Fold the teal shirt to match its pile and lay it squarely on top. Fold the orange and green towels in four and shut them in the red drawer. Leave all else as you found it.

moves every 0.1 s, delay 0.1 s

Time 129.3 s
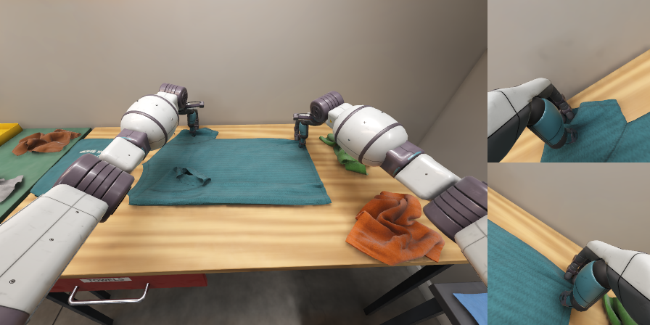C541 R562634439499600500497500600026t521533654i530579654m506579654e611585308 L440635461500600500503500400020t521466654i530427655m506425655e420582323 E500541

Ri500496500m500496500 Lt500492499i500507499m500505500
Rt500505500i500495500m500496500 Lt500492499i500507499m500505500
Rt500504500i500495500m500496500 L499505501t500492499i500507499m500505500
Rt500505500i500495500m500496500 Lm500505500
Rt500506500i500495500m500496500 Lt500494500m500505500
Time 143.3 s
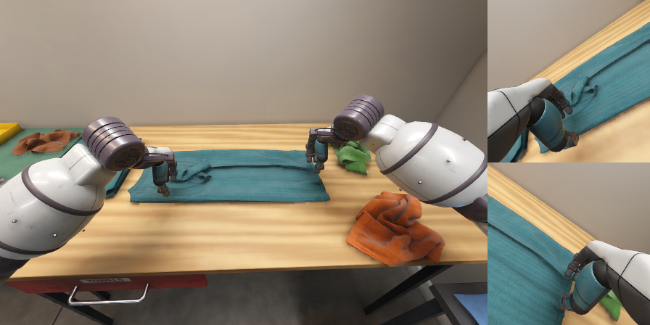C542 R560617382501600493497507600041t521528653i530588654m506588655e640588279 L441617357500600494503494400040t522472653i530411654m506412654e362609264 E500541

R499494500
hold
hold
hold
L501498506t500497500i500502500m500502500
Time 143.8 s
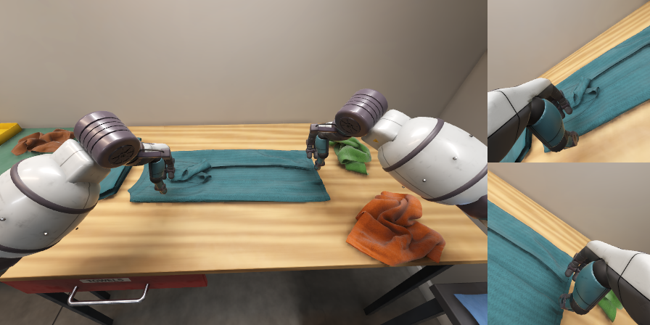C542 R560614381501600495497505600041t521528653i530588654m506588655e640587280 L440614356500600495503495400040t522472653i530411654m506412654e361607265 E500541

L503497513t500495500i500504500m500504500
L505496520501500500500m500504500
L506496524t499500500i500501500m500500501
L507496526t500494499i500503500m500501500
L507497526502500500500t500499500i500500501m500501500
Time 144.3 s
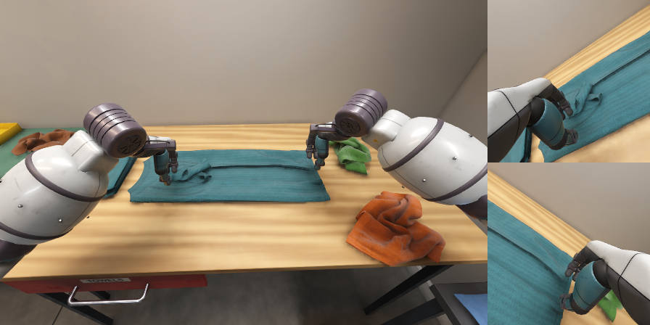C542 R560614381501600495497505600041t521528653i530588654m506588655e640587280 L442612364500600496503496400032t522468653i530415654m506415654e365607271 E500541

L507498527t500497500i500501500
L508499526502500501500t501492498i500506499m500504499
L508498526t500501500i500501500m500501500
L509499525502500500500
L509500525
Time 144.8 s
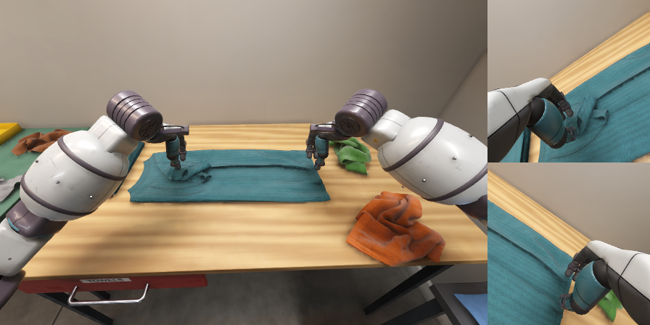C542 R560614381501600495497505600041t521528653i530588654m506588655e640587280 L446611378500600497503497400023t522462652i530419654m506418654e373607281 E500541

L509500525502500500500
L509500527
L511502527e515495517
L513503528
L513503529
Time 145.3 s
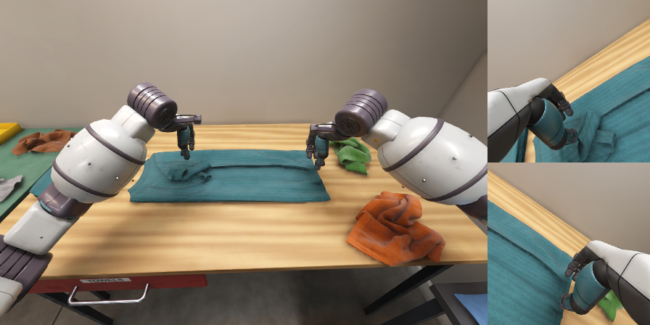C542 R560614381501600495497505600041t521528653i530588654m506588655e640587280 L451612392500600499503499400029t521467653i530417655m506417654e382606290 E500541

L513505528
L513506526
L511508522
L509510518
L505515514
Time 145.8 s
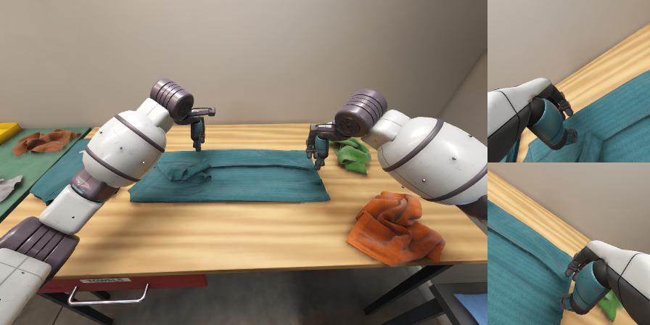C542 R559614381501600495497505600041t521528653i530588654m506588655e640587280 L458615406500600499503499400029t521467653i530417655m506417654e392605298 E500541

L503521511
L502525507
L501522502
L501516491
L501508479e488507487
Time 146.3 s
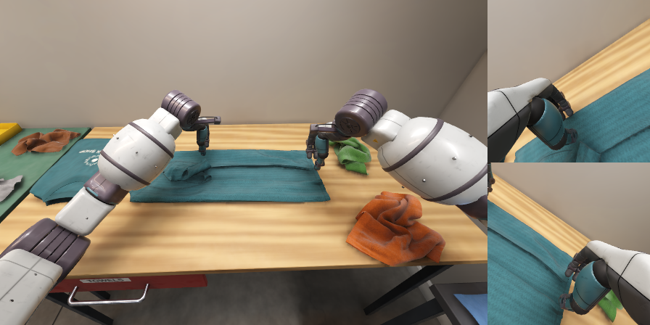C542 R560614381501600495497505600041t521528653i530588654m506588655e640587280 L460625411499600499503499400029t521467653i530417655m506417654e395608298 E500541

L500503471
L500501468
L501501470
L502500472
L502499473
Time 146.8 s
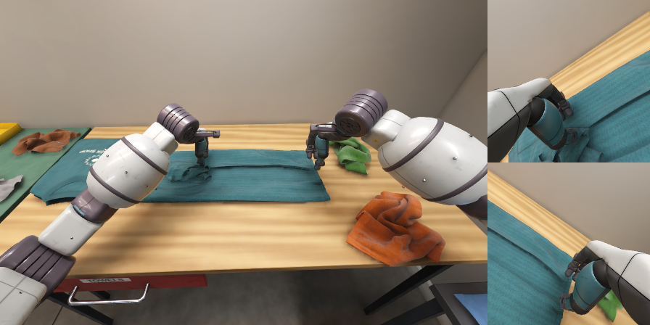C542 R560614381501600495497505600041t521528653i530588654m506588655e640587280 L460627397500600500503500400029t521467653i530417655m506417654e389612290 E500541

L502498472
L502498472
L501499472
L501500473e489501488
L502501472
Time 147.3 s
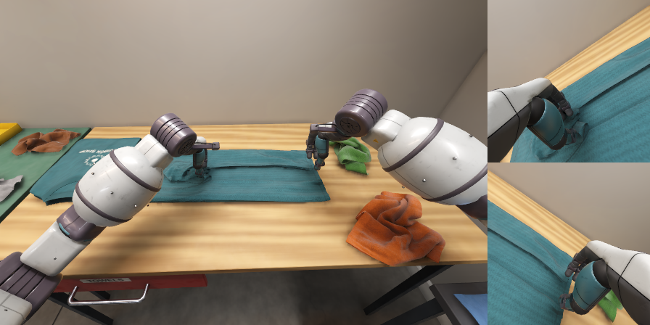C542 R560614381501600495497505600041t521528653i530588654m506588655e640587280 L461627382500600500503501400029t521467653i530417655m506417654e384616283 E500541

L502501471
L501502471
L501502472
L502502473
L503501476
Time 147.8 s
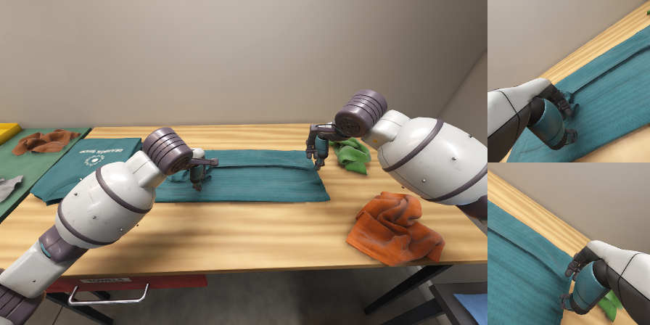C542 R560614381501600495497505600041t521528653i530588654m506588655e640587280 L462627367500600500503500400029t521467653i530417655m506417654e379618275 E500541

L504498479
L505492481
L507485482e499497504
L509478484
L509475486
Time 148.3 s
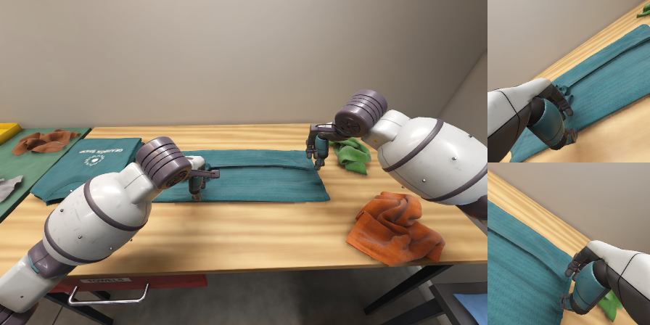C542 R560614381501600495497505600041t521528653i530588654m506588655e640587280 L464624356500600500503500400029t521467653i530417655m506417654e377619272 E500541

L508477490
L506483494
L503491497
L501497499
hold
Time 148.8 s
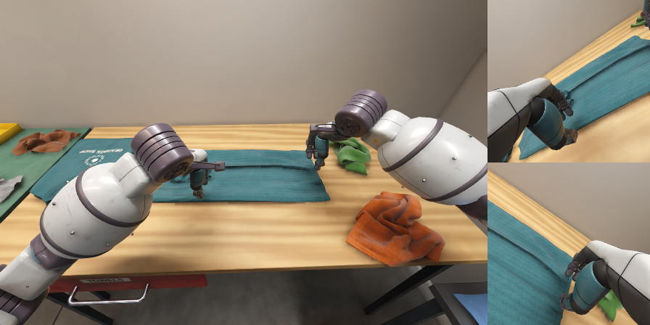C542 R560614381501600495497505600041t521528653i530588654m506588655e640587280 L468614351500600500503500400029t521467653i530417655m506417654e380617278 E500541

hold
hold
R499500500500500501500
R498501500
R496502499499500502500
R494502498498500504500
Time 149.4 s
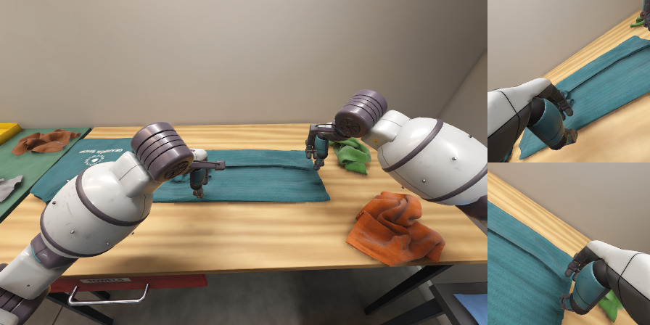C542 R559614381500600495497505600041t521528653i530588654m506588655e640587280 L468614351500600500503500400029t521467653i530417655m506417654e380617278 E500541

R492503498498500506500e501499499
R490503498498500507500e502498499
R489503497497500508500e502499499
R487503496497500509500e501500499
R485503496496500511500e502499498
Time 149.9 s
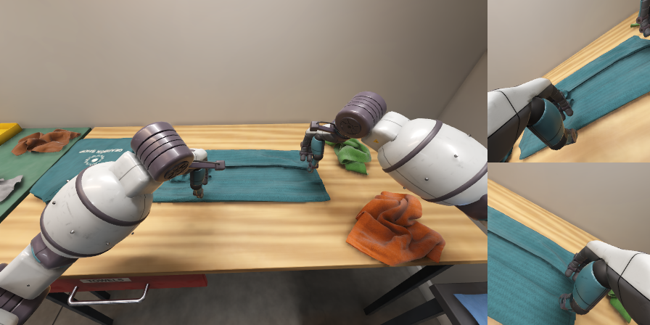C542 R553616379488599490496510599041t521528653i530588654m506588655e641587279 L468614351500600500503500400029t521467653i530417655m506417654e380617278 E500541

R482502495496501512500e502499498
R481501495495501514500e502499498
R480500494494501515500e502499498
R480499494493502516500e502500497
R479497494492503518500e502499497
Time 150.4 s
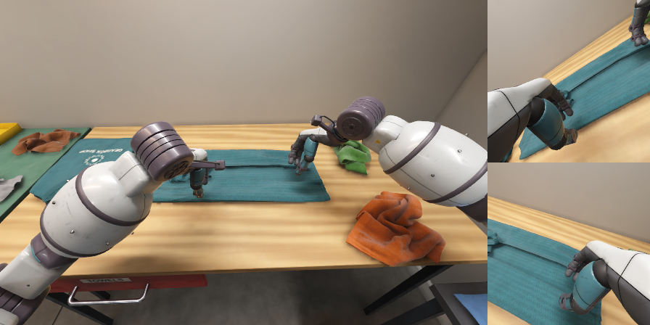C542 R542616376464592481495518598041t521528653i530588654m506588655e641587279 L468614351500600500503500400029t521467653i530417655m506417654e380617278 E500541

R478495494492504519500e503499497
R478492494491505520500e503499497
R478490495490506521500e503499497
R480486497489507522500e503499496
R482484499488507523500e503499496
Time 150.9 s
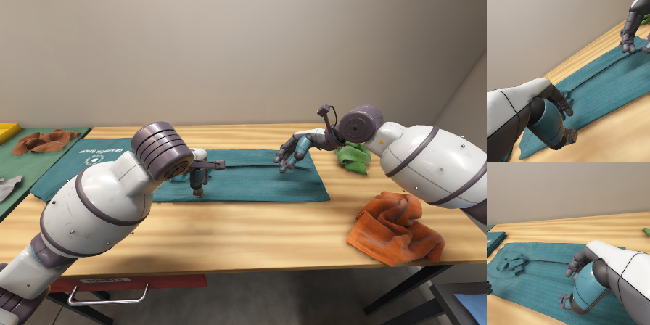C542 R529611373433569472494532595041t521528653i530588654m506588655e643586277 L468614351500600500503500400029t521467653i530417655m506417654e380617278 E500541

R484481501487508524500e503499496
R486479504486510525500e503499496
R490478508484511526500e504499496
R495476511483512526500e504499496
R499475515482514526500e503500495
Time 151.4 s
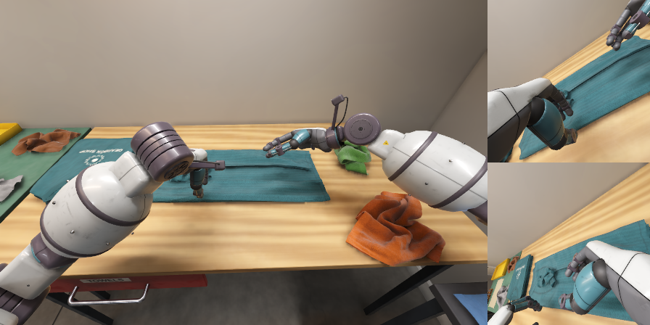C542 R520598375407525474491553584041t521528653i530588654m506588655e644585276 L468614351500600500503500400029t521467653i530417655m506417654e380617278 E500541

R504474519482515527500e503499495
R509476524481516528500e504498496
R516478528479517528500e504498496
R523479533477519529500e504498495
R531482536476521530500e505496494
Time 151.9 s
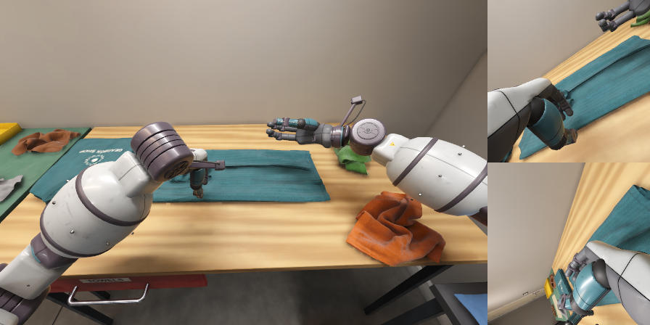C542 R525582389404471504480574565041t521528653i530588654m506588655e646584274 L468614351500600500503500400029t521467653i530417655m506417654e381617278 E500541

R537487537476523531500e506495494
R542491536477525530500e507493494
R544498532478525528500
R546502526479525526500
R547506520480525525500
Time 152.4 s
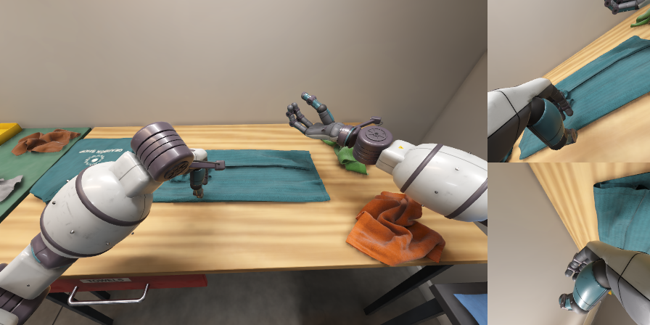C542 R548576410444442558461581543041t521528653i530588654m506588655e649582271 L468614351500600500503500400029t521467653i530417655m506417654e380617278 E500541

R549509515482525525500
R550515511483525525500
R550519508483526525500e505491497
R548523506482527525500
R541526505481526524500
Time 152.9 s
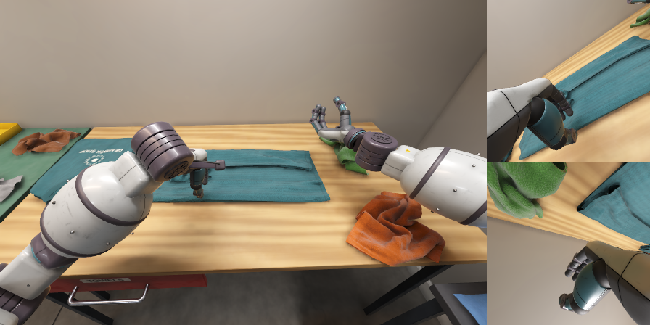C542 R578585419505455589444572540041t521528653i530588654m506588655e652577268 L468614351500600500503500400029t521467653i530417655m506417654e380617278 E500541

R528529504480522522500
R515527505481518520500
R505526505482514517500e488504517
R497525504481511515500e487506518
R494525502481509515500e487504518
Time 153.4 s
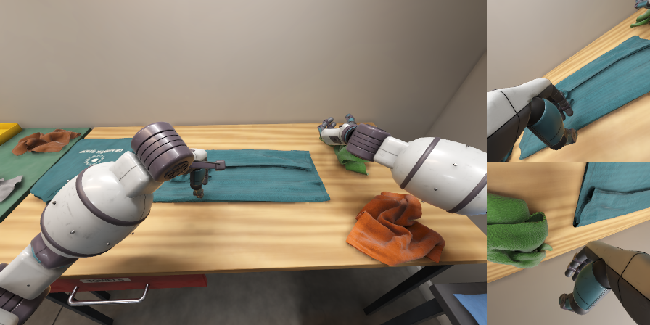C542 R591601421546496589433564538041t521528653i530588654m506588655e649576273 L468614351500600500503500400029t521467653i530417655m506417654e380617278 E500541

R491524501481507514500e487501518
R491523499481506513500e488500517
R490522497481506513500
R490521495481506513500
R491518494481505512500
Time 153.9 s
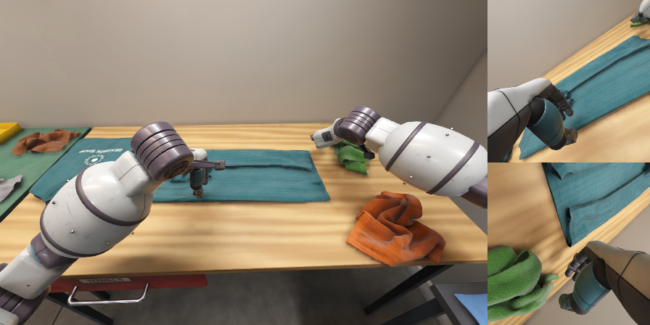C542 R586616420552538576422557526041t521528653i530588654m506588655e643577282 L468614351500600500503500400029t521467653i530417655m506417654e381617278 E500541

R491515493481504512500e491493514
R491513491481504512500e491492514
R491509490482504511500e492492512
R489508490483503511500e492493512
R488504490484502511500e493493511
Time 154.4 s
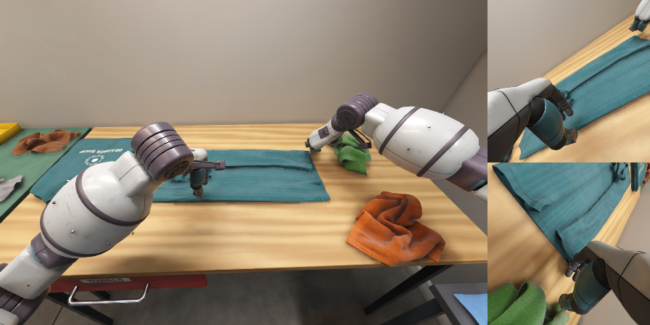C542 R581624414546570554412546514041t521528653i530588654m506588655e638575289 L468614351500600500503500400029t521467653i530417655m506417654e380617278 E500541

R488501490484502511500e493493510
R488497490485502511500e493492510
R487495490486501510500e493493509
R487494491487500510500e493494509
R487492492488500510500e494493508
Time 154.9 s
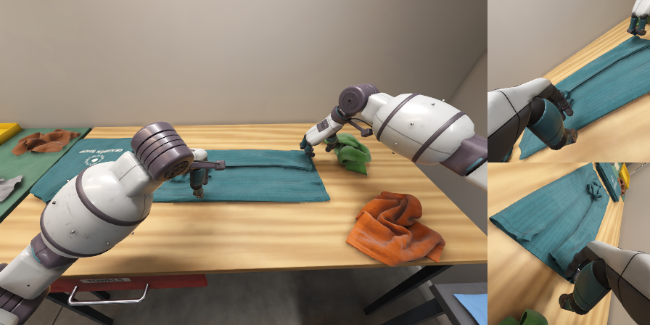C542 R573625407531590531405531506041t521528653i530588654m506588655e635571295 L468614351500600500503500400029t521467653i530417655m506417654e380617278 E500541

R487491492489500509500e494493508
R488490492490499509500e495494507
R489489493491499508500e495495506
R490489494492499508500e495495506
R490488495493499507500e496495505
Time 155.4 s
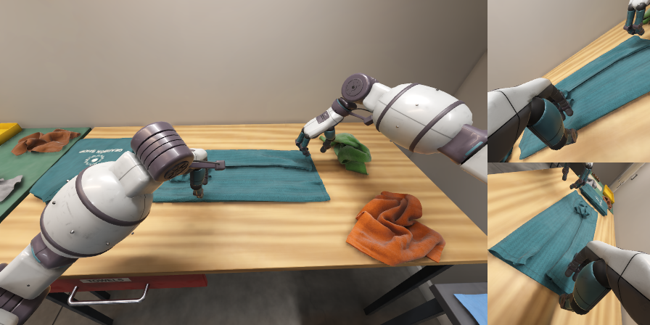C542 R566620402516598514401516500041t521528653i530588654m506588655e632567298 L468614351500600500503500400029t521467653i530417655m506417654e380617278 E500541

R491489495493499506500e496496504
R492490495494499506500e496496505
R493490497495500506500e497496503
R495492497496500505500e498497503
R496493498497499503500
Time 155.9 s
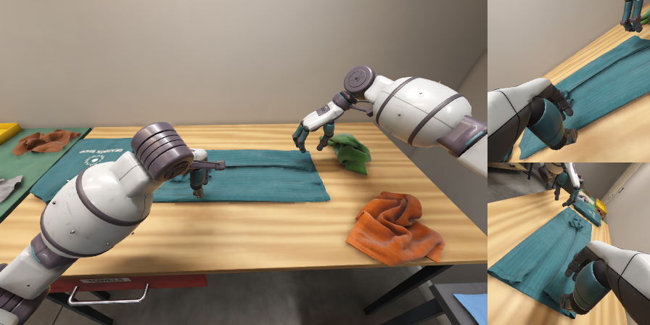C542 R561614399504600504400504498041t521528653i530588654m506588655e630565301 L468614351500600500503500400029t521467653i530417655m506417654e380617278 E500541

R497494498497499502500
R497495499498500502500
R498498499499500502500
hold
R500500500
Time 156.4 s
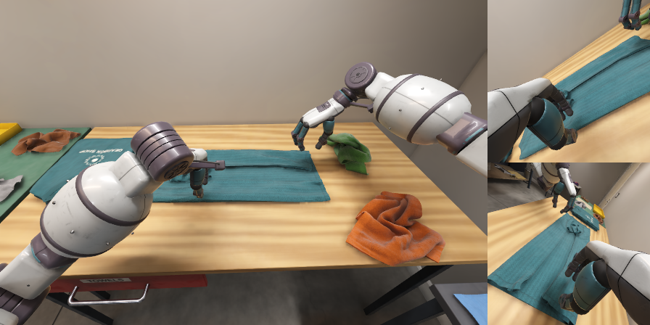C542 R559612398500600500400500497041t521528653i530588654m506588655e629565302 L468614351500600500503500400029t521467653i530417655m506417654e380617278 E500541

hold
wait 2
L501500500e492491502
Le483479506
Le478472508
Le478470507
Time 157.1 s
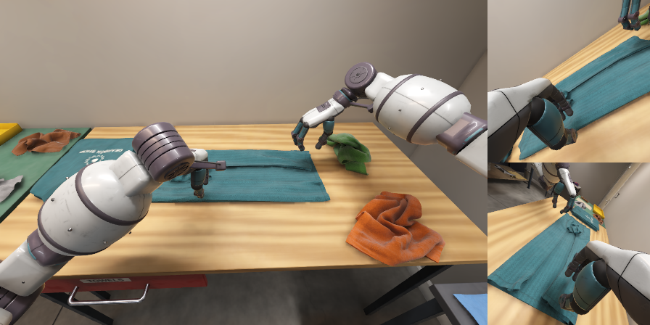C542 R559612399500600500400500497041t521528653i530588654m506588655e629565302 L468614351500600500503500400029t521467653i530417655m506417654e377613279 E500541

Le479469507
Le481469507
Le482470506
Le484469506
Le485469506
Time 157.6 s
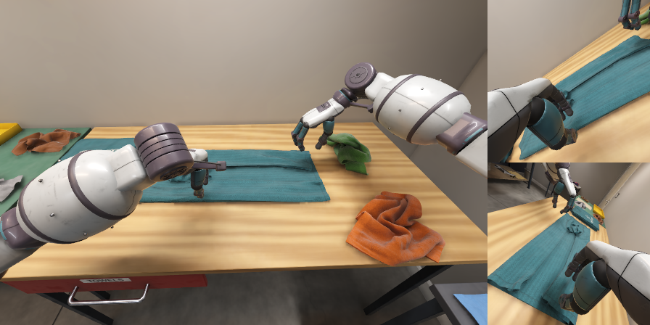C542 R559612398500600500400500497041t521528653i530588654m506588655e629565302 L468614351499600500503500400029t521467653i530417655m506417654e367596283 E500541

Le487470506
Le491479504
hold
hold
hold
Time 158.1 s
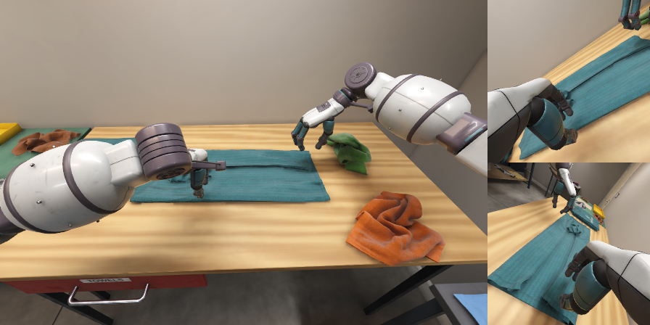C542 R559612398500600500400500497041t521528653i530588654m506588655e629565302 L468614351499600500503500400029t521467653i530417655m506417654e362584286 E500541

L500500500 B504500500
B515500500
B529500499
B538500499
B535500499
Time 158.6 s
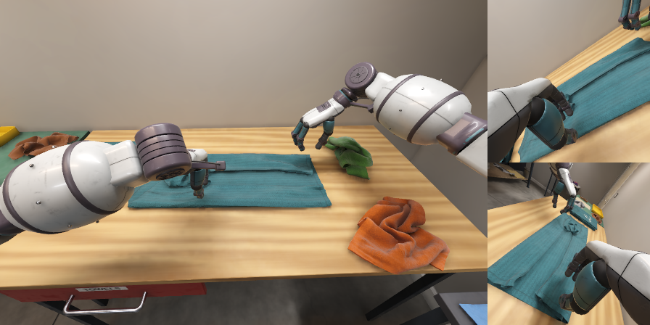C541 R559611399500600501400500497041t521528653i530588654m506588655e629565301 L468613351500600500503501400029t521467653i530417655m506417654e362585285 E500541

B521500500
hold
hold
hold
hold
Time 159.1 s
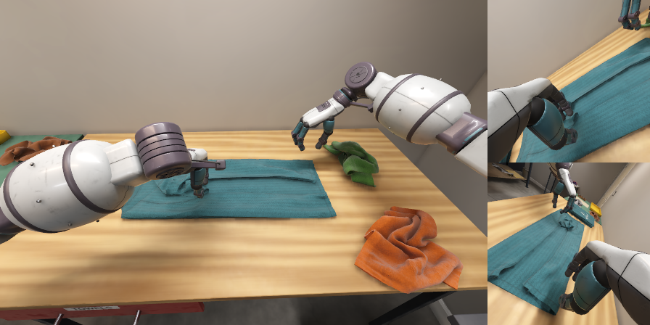C541 R559611399500600500400500497041t521528653i530588654m506588655e629565304 L468613351500600500503500400029t521467653i530417655m506417654e362585287 E500541

hold
hold
hold
hold
hold
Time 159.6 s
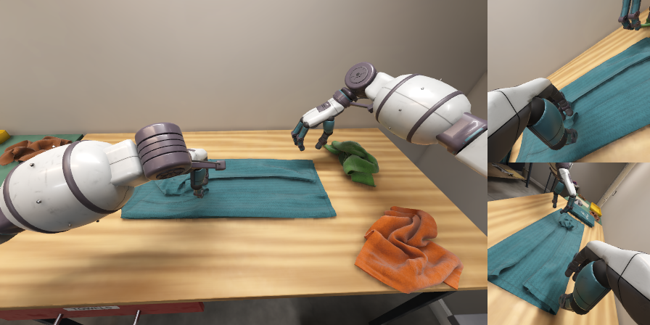C542 R559611398500600500400500497041t521528653i530588654m506588655e629565302 L468614351500600500503500400029t521467653i530417655m506417654e362584286 E500541

R499501501 Lt500501500m500499500
R491500499500503500500 L497500499500502500500t500505500i500496500m500496500
R481498495500506500500 L494498496500504500500i500495500m500495500
R469496491500509500500 L490496493500505500500t500504500
R461495489500512500500 L488496491500507500500
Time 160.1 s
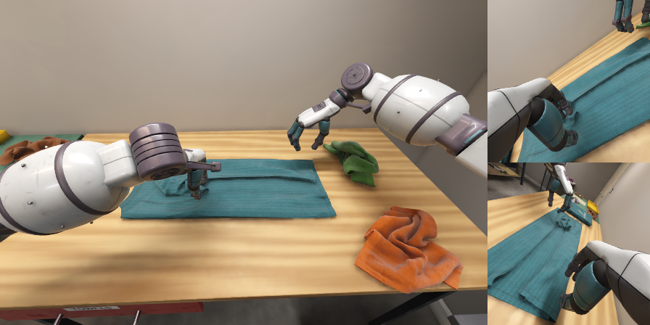C542 R554611397500600500400500503041t521528653i530588654m506588655e629565301 L466613350500600500500500400037t521471653i530413655m506413654e360583284 E500541

R457495489500513500500e501497500 L486497491500508500500
R457495489500513501500 L486497492500508500500
R457495489500513501500 L487496491500508499500
R457496488500513501500 L487496491500508499500
R457496489501513501500e494496506 L486496491499507500500
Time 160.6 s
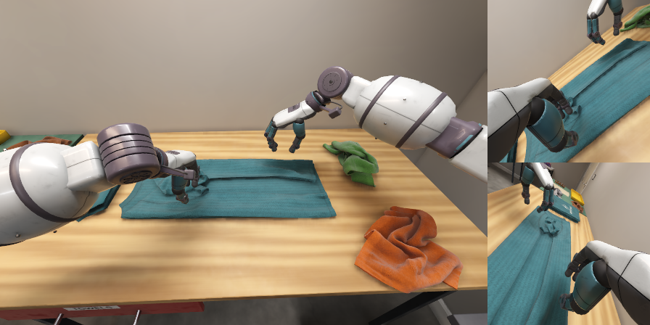C542 R531608391500600499404501527041t521528653i530588654m506588655e629565302 L459611345500600500485500401039t521472653i530412655m506412654e351579275 E500541

R457496489501513500500 L486496492499507500500
R457495489500513500500 L487496492500508500500
R456496489500513501500 L487496491500508500500
R456495489500513501500 L487496491500508500500
R457496488500513500500e482496514 L486497492500508499500
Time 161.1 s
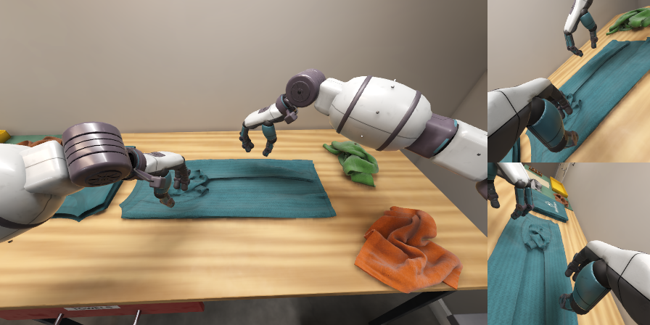C542 R508606385500600500413500549041t521528653i530588654m506588655e623563307 L452609340499600500471500404039t521472653i530412655m506412654e343572264 E500541

R457496488500513500500e480495515 L486497491499508499500
R457495489501513500500e476497516 L486496491499507500500
R457495489501513500500e472499517 L487496491500507500500
R457495489500513501500e470499517 L487496491500508500500
R456496488500513501500e467499517 L486496491500508500500
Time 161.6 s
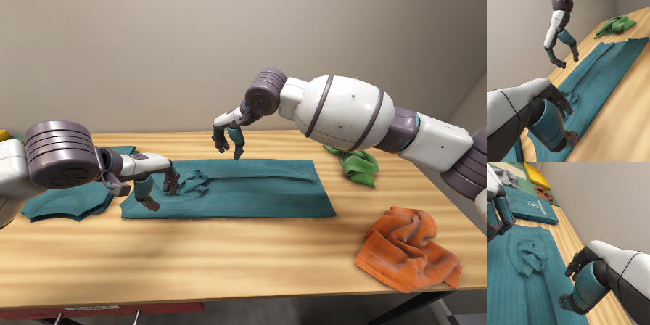C542 R485604379500600500428500569041t521528653i530588654m506588655e611561315 L445607336499600500458500409039t521472653i530412655m506412654e336565253 E500541

R458495489500512500500 L487496492500508499500
R466496491501510500500 L489497494499506499500
R475498494501508500500 L492498496499504500500
R488499497 L497499498500502500500
R497500499500501500500
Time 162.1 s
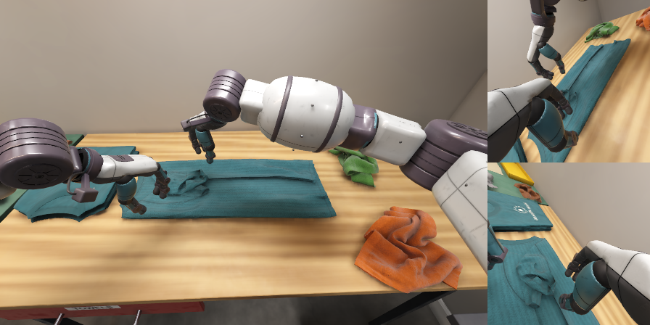C542 R467602375500600500442500581041t521528653i530588654m506588655e595562323 L440606332500600500448500415039t521472653i530412655m506412654e332558244 E500541

R501500500
hold
R499500500t500498500i500502500m500502500
R495500500498503500500 L498500499
R490500500497506499500 L497500499
